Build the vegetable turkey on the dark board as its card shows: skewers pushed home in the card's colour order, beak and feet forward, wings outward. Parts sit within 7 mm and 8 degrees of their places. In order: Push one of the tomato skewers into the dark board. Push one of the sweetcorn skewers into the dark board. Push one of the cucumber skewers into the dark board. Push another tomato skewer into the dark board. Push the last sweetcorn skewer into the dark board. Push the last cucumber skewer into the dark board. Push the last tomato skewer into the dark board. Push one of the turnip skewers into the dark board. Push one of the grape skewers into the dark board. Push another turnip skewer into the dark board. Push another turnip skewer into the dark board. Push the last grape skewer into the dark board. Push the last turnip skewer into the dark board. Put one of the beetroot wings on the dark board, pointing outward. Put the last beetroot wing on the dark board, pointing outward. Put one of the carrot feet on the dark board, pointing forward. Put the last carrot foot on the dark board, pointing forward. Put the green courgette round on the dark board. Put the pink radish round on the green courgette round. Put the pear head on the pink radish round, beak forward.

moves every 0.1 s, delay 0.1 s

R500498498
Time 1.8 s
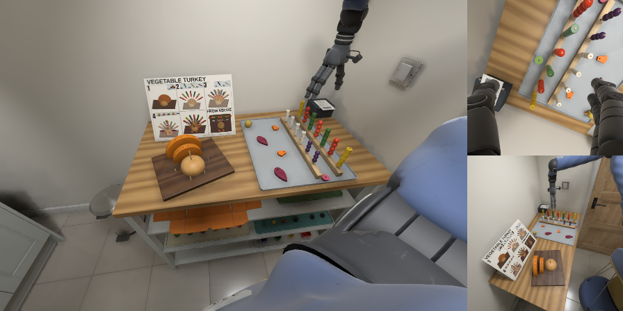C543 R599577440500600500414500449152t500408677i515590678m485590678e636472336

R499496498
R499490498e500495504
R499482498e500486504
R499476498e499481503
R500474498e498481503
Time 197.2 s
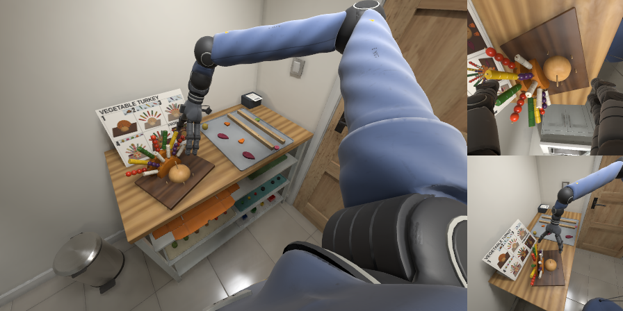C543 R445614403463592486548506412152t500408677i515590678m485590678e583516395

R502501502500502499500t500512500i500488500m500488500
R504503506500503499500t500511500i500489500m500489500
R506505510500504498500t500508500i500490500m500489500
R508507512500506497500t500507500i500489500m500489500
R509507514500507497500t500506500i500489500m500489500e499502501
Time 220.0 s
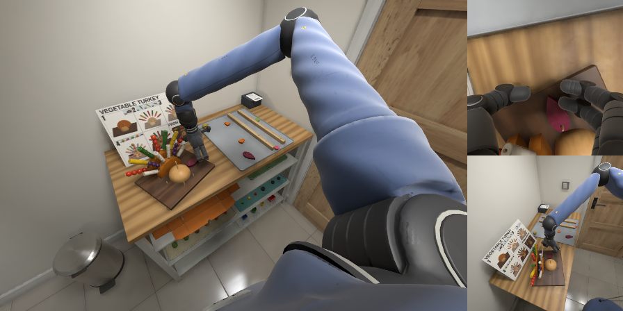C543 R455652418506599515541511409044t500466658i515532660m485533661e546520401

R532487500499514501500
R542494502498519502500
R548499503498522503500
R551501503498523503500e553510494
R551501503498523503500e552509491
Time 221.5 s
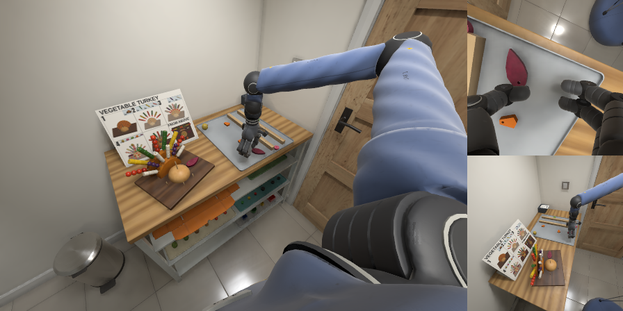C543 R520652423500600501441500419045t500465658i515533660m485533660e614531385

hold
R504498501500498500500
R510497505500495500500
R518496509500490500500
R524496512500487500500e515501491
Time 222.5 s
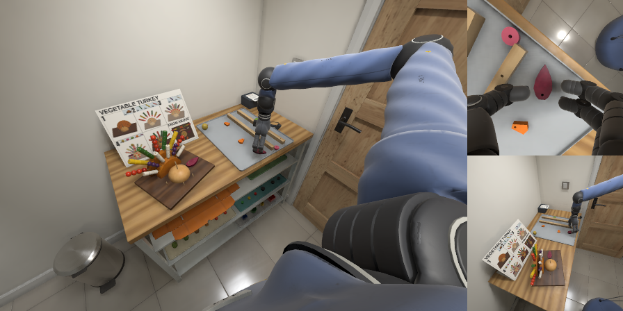C543 R535651431500600500466500406045t500465658i515533660m485533660e623532379

hold
hold
hold
R501498498500496500500
R504497497499492500500
R507497495497487500500
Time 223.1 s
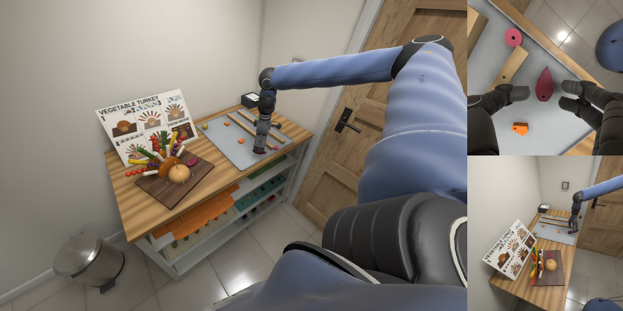C543 R536651432500600500470500405045t500465658i515533660m485533660e624532379

R510497493495482500500
R512497492494479500500
R513497493494477500500e499495500
R511498493495478500500
R509498494496482500500
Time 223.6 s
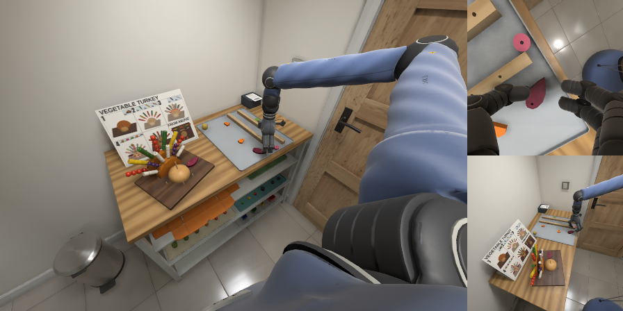C543 R542651428501600491505491401045t500465658i515533660m485533660e625531378

R507500495497488500500
R503501497498494500500
R501500498499497499500
hold
hold
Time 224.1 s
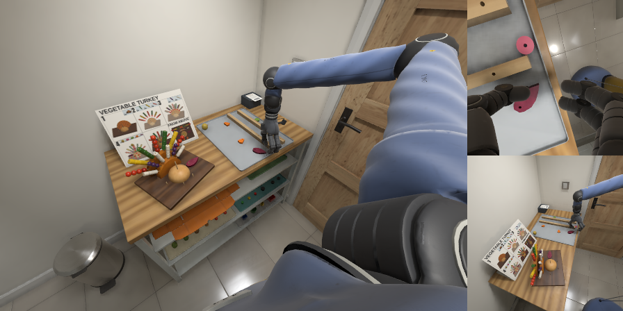C543 R545651427504599487525486404045t500465658i515533660m485533660e625531378

hold
R500500498
R500503499501501500500
R500504499
R499503499
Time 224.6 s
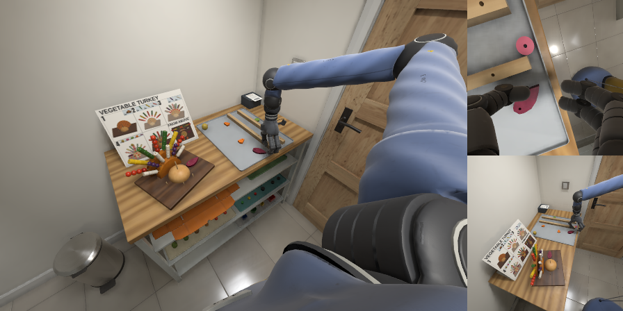C543 R545652427504599487525487404045t500465658i515533660m485533660e625531378

R499503499
R499503499
R499503498
R499503498
R500503499500501500500
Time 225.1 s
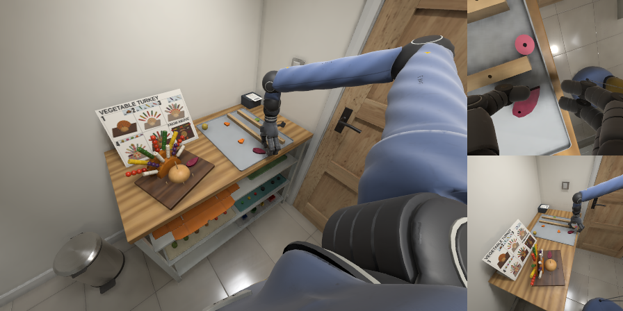C543 R545655427504599487525487404045t500465658i515533660m485533660e624532379

R500503499
R500503498
R499503498
R499503499
R500503499
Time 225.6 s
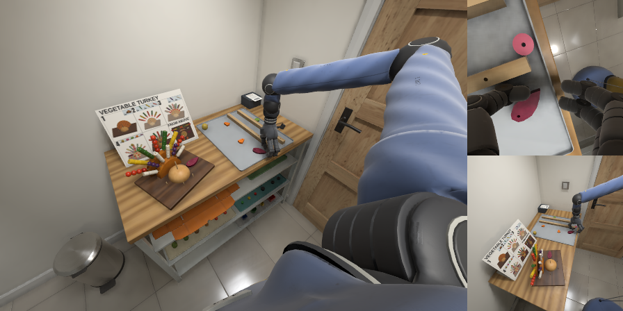C543 R545658427504599487524486404045t500465658i515533660m485533660e624533379

R500503499
R500502499
hold
R499499498
hold
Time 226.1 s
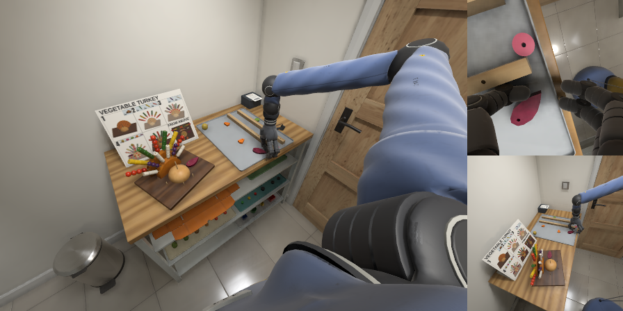C543 R545660427504599487524486404045t500465658i515533660m485533660e623534379

hold
R499498498
R497498498
R494499498
R491499498
R489498498
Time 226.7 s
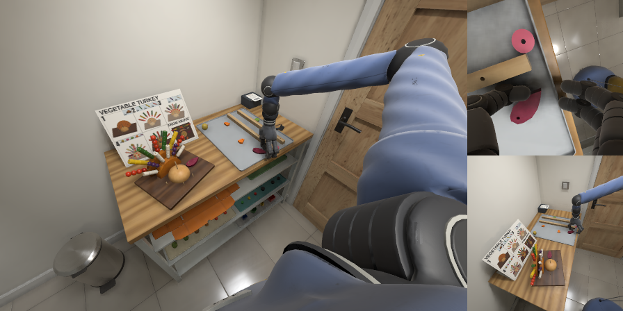C543 R543660427504599487524486404045t500465658i515533660m485533660e622534380

R488498498e492497505
R488498497e492498505
R489498497e492499505
R490498498
R491498498
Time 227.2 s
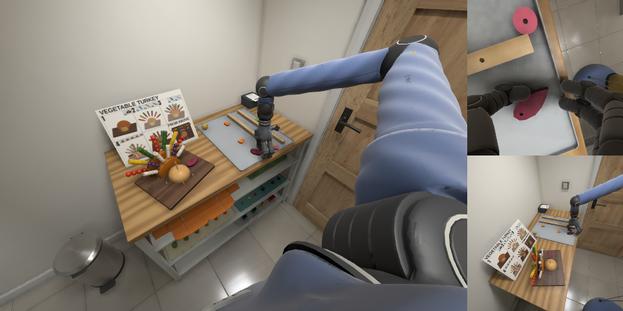C543 R537660426504599487524486404045t500465658i515533660m485533660e618533383

R493498498
R495498498
hold
hold
hold
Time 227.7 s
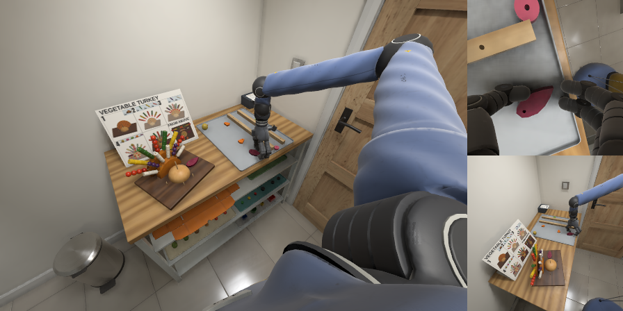C543 R534660426504599487524486404045t500465658i515533660m485533660e616532384

R500494500
R499490500501502500500
R496487501502508500500
R493485502503514500500
R489487504505521500500
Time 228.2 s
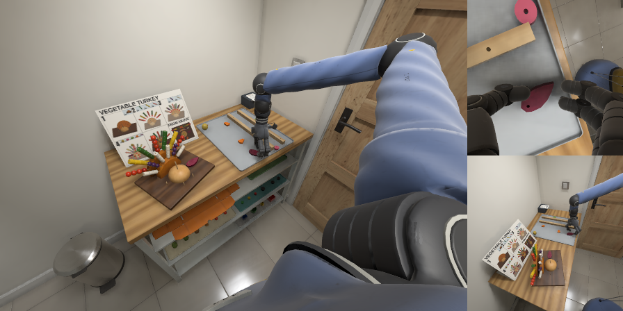C543 R533656427502599489515489402045t500465658i515533660m485533660e617532383

R486489506506525500500e499498500
R485492506506524500500
R486494505506521500500
R491497503504515500500
R495499501502509500500
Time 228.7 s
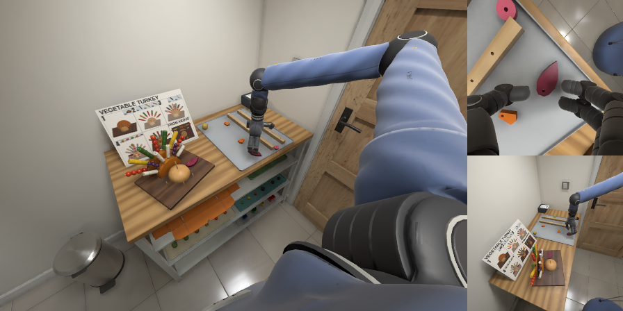C543 R526651430500600499473499404045t500465658i515533660m485533660e617531383

R498499499501504500500
hold
hold
hold
R500498498500502500500
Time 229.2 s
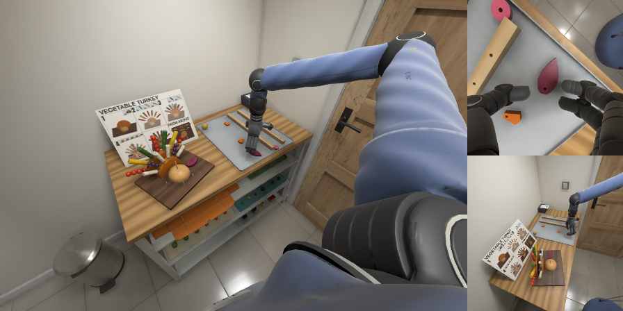C543 R525652431500600500468500405045t500465658i515533660m485533660e616531384

R502498497500504500500
R504497495500506500500
R506497493501509500500
R506498493501510500500
R505499493500509500500
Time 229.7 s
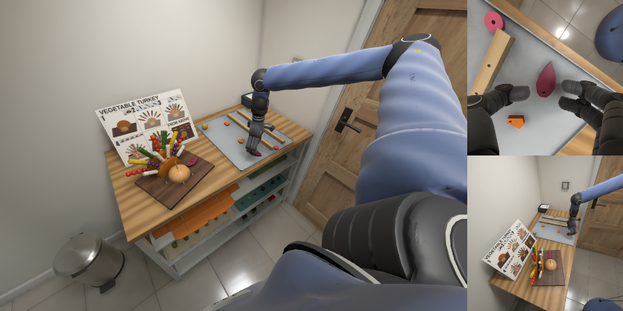C543 R527651429500600501457500410045t500465658i515533660m485533660e619532382

R503500495499506500500
R501500497500503500500
R500499498
hold
hold
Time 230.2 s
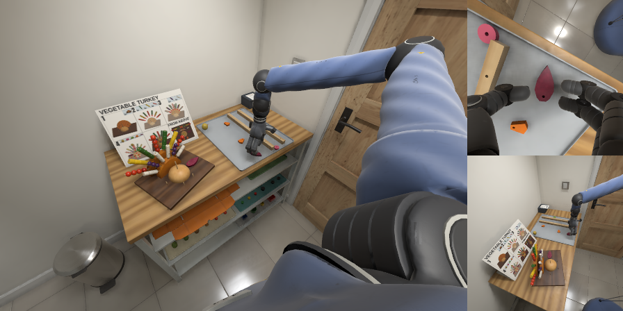C543 R529652427500600500450500413045t500465658i515533660m485533660e621533381

R500501498
R500505499
R500509499500501499500e496500503
R500512499
R500514498
R500514498500500500500t500503500i500496500m500496500
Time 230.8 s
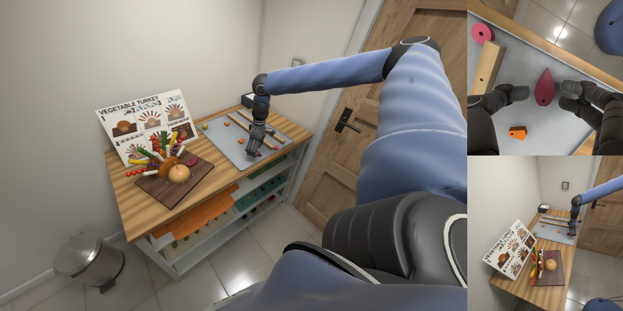C543 R529656428500600500449500414045t500465658i515533660m485533660e619534382

R501510498m500495500
R500505499t500506500i500496500
R499501499i500496500m500495500
Rt500504500i500496500m500495500
Rt500498500i500496500m500500501
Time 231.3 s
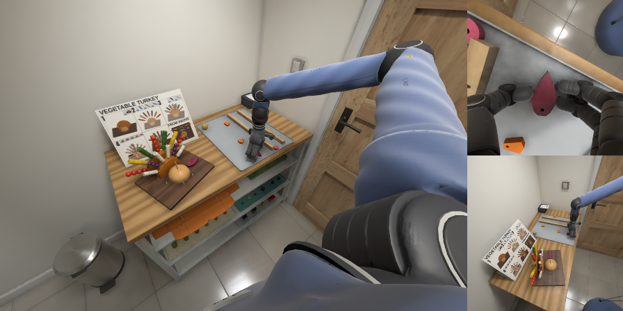C543 R529662427501600500449500414035t500471658i515528660m485528660e618536383

Ri500496500m500501500
Ri500496501
Ri500496501
Ri500495500
Ri500495500
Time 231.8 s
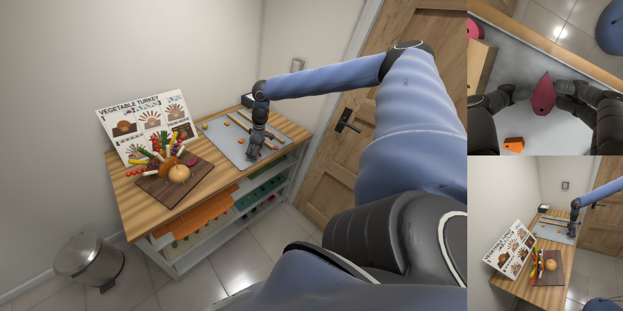C543 R529662427500600500449500414034t500469658i515522660m485528660e619536383

Ri500495500
Ri500495500
Rt500503500i500499499
Rt500505499i500499499m500498500
R500498499t500507498i500498498m500496499
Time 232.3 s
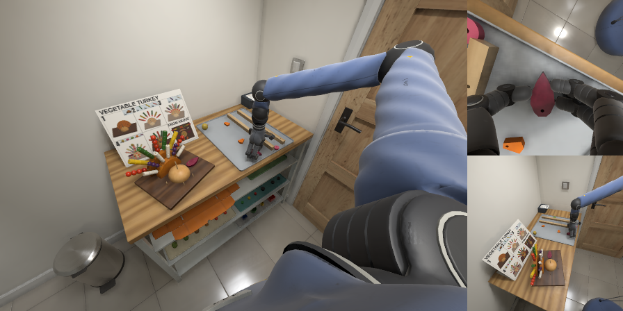C543 R529662427500600500449500414031t500468659i515517661m485528660e619536383

R500496499i500496498
R500493498t500506499i500495498m500495499
R499489497
R498482494500501500500t500506498
R497476488500502500500i500494497
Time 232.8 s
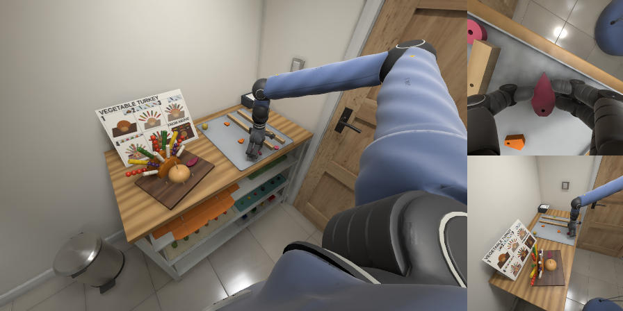C543 R529660427500600500449500414029t500471659i515518661m485527660e619535382

R494474477500504500500e506493495
R490475467500506500500m500495498e503492496
R483479462500508500500t500507497i500493497e499493499
R477485461499509499500
R468491465499508499500
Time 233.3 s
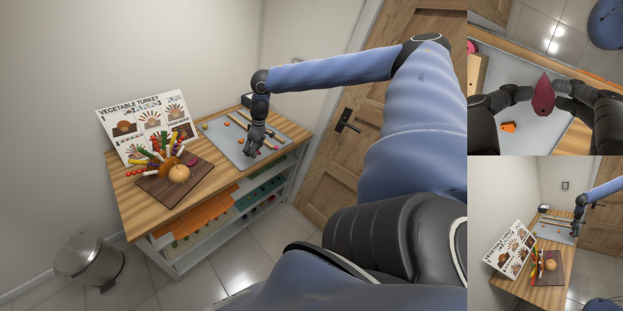C543 R524647414500600501441501419029t500471659i515518661m485527660e622531380

R460495469499508500500
R456497471499509500500e466491518
R455498472499509500500e460491519
R455498472499508500500e460493518
R455499473500508501500e459495516
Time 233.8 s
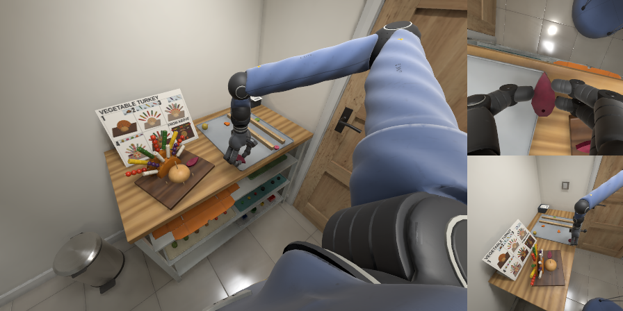C543 R503645397501600500428501430028t500472659i515518661m485527660e604526389

R455498473500509501500
R455498472499509501500
R455499472499508500500e453498513
R455499473500508500500e451496511
R455498473500508501500e452500508
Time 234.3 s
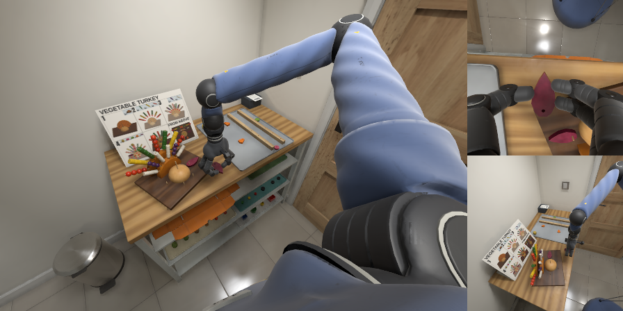C543 R478645382501600500418501443028t500472659i515518661m485527660e577523398

R455499473500509501500e453502507
R455499476500509501500e452502505
R453499479500508501500e452503503
R451499485500508500500e453504502
R451499490500508500500e452504499
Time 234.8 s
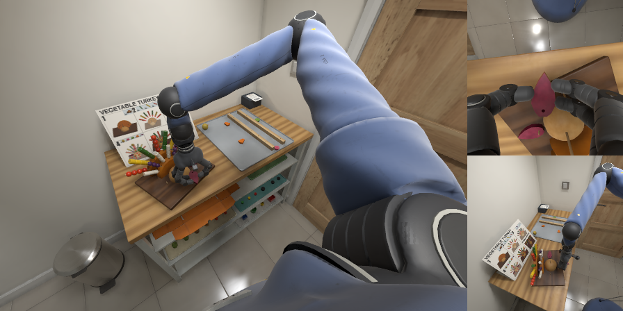C543 R453645369501600500409500458028t500472659i515518661m485527660e547522402

R450499494500508501500e456500497
R453502495500508501500e455489492
R464505497500506501500e463491492
R474507497501504501500e475503496
R487509498e489509500
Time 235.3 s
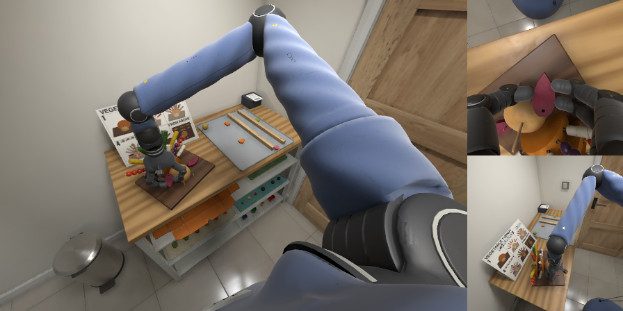C543 R428647366501600499404501472028t500472658i515518661m485527660e521519399

R496508499500501501500
R499503499
hold
hold
hold
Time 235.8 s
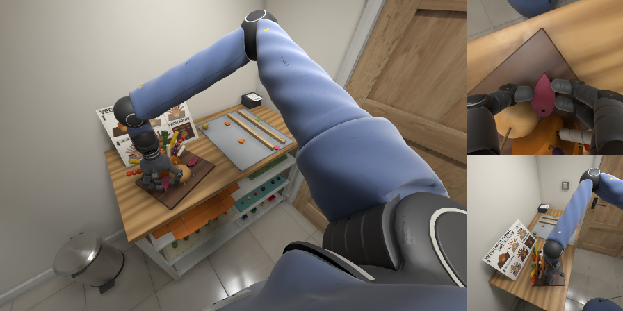C543 R424650366500600499403500474028t500472658i515518661m485527660e517521399

R500499498
R500501497
R501502496501501500500
R501502495
R500501495501501501500
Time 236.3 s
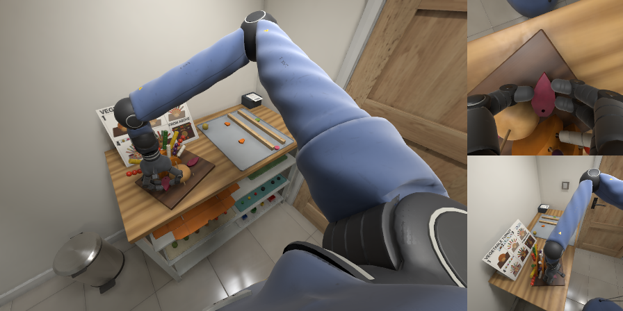C543 R424651365500600500403500475028t500472658i515518661m485527660e517522399

R500502496
R500503498500501500500
R499504499
R499504499
R500504499
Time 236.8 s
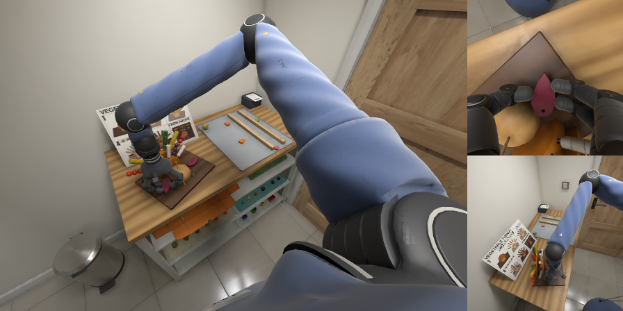C543 R424653364500600500403500476028t500472658i515518661m485527660e517524399

R500504499
R500504498
R500504498
R500504498
R500504498
